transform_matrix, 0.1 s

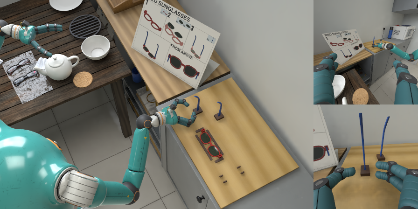R 657 -358 861, 81 -53 -24, -55 -84 0, 41, tips 0 -30 129, 12 28 131, -12 28 130. L 541 274 1068, 38 -90 -20, -93 -37 -5, 126, tips 0 75 145, 12 -74 147, -12 -74 147. Base. Camera -131 -727 2322, 43 30 -85, 53 -85 -3
right matrix: 0.204 -0.546 0.812 0.657 -0.129 -0.838 -0.531 -0.358 0.970 0.004 -0.242 0.861; gripper: 0.041; thumb: 0.000 -0.030 0.129; index: 0.012 0.028 0.131; middle: -0.012 0.028 0.130
left matrix: 0.035 -0.926 0.375 0.541 -0.205 -0.374 -0.904 0.274 0.978 -0.046 -0.203 1.068; gripper: 0.126; thumb: 0.000 0.075 0.145; index: 0.012 -0.074 0.147; middle: -0.012 -0.074 0.147
base: 0.000 0.000 0.000

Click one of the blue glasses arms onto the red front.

right matrix: 0.212 -0.546 0.810 0.674 -0.125 -0.838 -0.532 -0.369 0.969 0.011 -0.246 0.861; gripper: 0.032; thumb: 0.000 -0.026 0.129; index: 0.012 0.023 0.131; middle: -0.012 0.023 0.130
left matrix: 0.035 -0.926 0.375 0.541 -0.205 -0.374 -0.905 0.274 0.978 -0.045 -0.203 1.068
